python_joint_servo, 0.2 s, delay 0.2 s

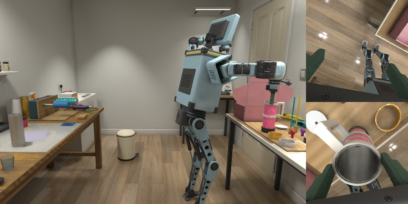R joints 125 88 -115 130 -89 88 -94, 307 -397 226, -1 3 -100, -70 -71 -1, 82. L joints -2 139 34 93 138 -96 28, 388 335 537, 0 0 -100, 0 -100 0, 110. Torso joints 498. Base. Camera -811 -1513 472, 24 95 -18, 97 -24 0
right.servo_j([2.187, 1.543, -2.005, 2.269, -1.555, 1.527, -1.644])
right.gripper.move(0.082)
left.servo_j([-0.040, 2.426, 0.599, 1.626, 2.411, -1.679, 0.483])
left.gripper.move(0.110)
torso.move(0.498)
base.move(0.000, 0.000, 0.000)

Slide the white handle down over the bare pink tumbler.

right.servo_j([2.051, 1.522, -2.078, 2.243, -1.683, 1.361, -1.640])
right.gripper.move(0.071)
left.servo_j([-0.040, 2.429, 0.600, 1.623, 2.412, -1.680, 0.483])
